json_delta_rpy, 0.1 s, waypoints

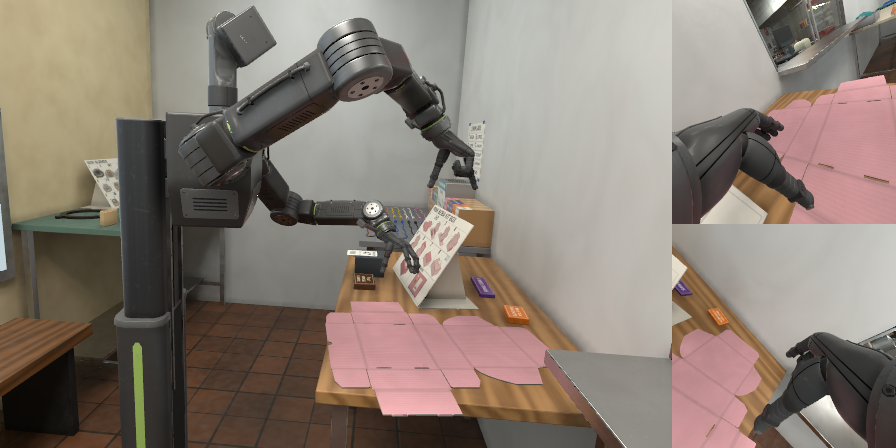R 563 -85 414, 0 0 -100, 100 0 0, 60, tips 13 -11 103, 13 88 104, 6 37 63, -9 34 56, -18 33 50. L 513 186 140, -5 -37 -93, -72 66 -22, 81, tips 13 10 103, 18 -89 104, 3 -90 105, -11 -90 102, -24 -88 86. Base. Camera 234 -1055 503, 8 98 -19, 100 -7 4

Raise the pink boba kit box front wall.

{"right": {"position": {"x": 0.0, "y": 0.2, "z": -0.1}, "rotation": {"roll": 0.1, "pitch": 0.0, "yaw": 0.0}, "grip": 0.74, "thumb": {"thumb_x": -0.2, "thumb_y": 0.2, "thumb_z": 0.1}, "index": {"index_x": 0.3, "index_y": 1.4, "index_z": -0.1}, "middle": {"middle_x": 0.0, "middle_y": 0.0, "middle_z": -0.1}, "ring": {"ring_x": -0.1, "ring_y": 0.0, "ring_z": 0.5}, "little": {"little_x": 0.3, "little_y": 0.1, "little_z": 0.0}}, "left": {"position": {"x": 14.3, "y": -81.2, "z": -10.0}, "rotation": {"roll": 4.8, "pitch": -6.4, "yaw": -13.3}}, "base": {"forward": 0.2, "left": -0.6, "turn_left": 0.0}}
